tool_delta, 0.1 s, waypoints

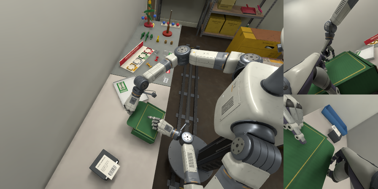R -53 792 429, -17 98 7, -41 -1 -91, 7, tips 13 32 123, 15 64 125, 6 44 68, -10 41 60, -21 40 54. L 97 816 364, -59 67 45, 62 73 -27, 79, tips 15 21 119, 15 -104 124, 7 -43 74, -10 -40 66, -21 -39 60. Base. Camera 909, 2 81 59, 100 -2 0

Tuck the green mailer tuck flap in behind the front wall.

R518502514501513499503t502497501i500500500m500500501r500499500l501499501 L499495504503500500484t500483506i500500500m500500499r500500499l500500500 B500500500
